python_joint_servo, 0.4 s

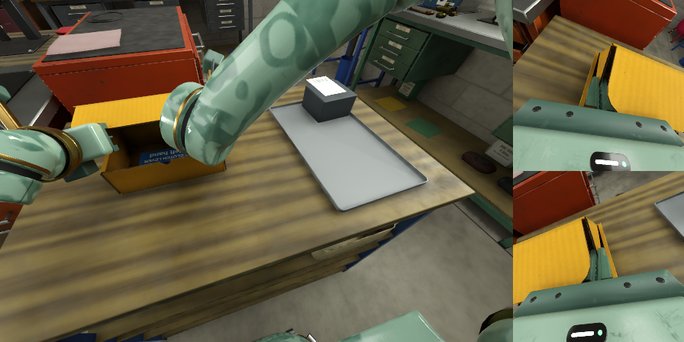R joints 146 6 -124 117 80 -82 152, 581 -16 129, 83 -1 -55, -6 -99 -8, 2. L joints 117 51 -98 135 70 -101 128, 576 196 127, 83 4 -56, 11 -99 8, 2. Torso joints 172. Base. Head -16 50. Camera 220 -20 378, 62 -18 -77, -27 -96 0
right.servo_j([2.547, 0.102, -2.157, 2.044, 1.400, -1.434, 2.658])
right.gripper.move(0.002)
left.servo_j([2.043, 0.899, -1.705, 2.354, 1.213, -1.766, 2.238])
left.gripper.move(0.002)
torso.move(0.172)
base.move(0.000, 0.000, 0.000)
head.move(-0.279, 0.872)

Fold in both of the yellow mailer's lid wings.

right.servo_j([2.525, 0.107, -2.155, 2.053, 1.381, -1.452, 2.681])
right.gripper.move(0.000)
left.servo_j([2.037, 0.905, -1.707, 2.358, 1.203, -1.757, 2.240])
left.gripper.move(0.000)
head.move(-0.277, 0.872)
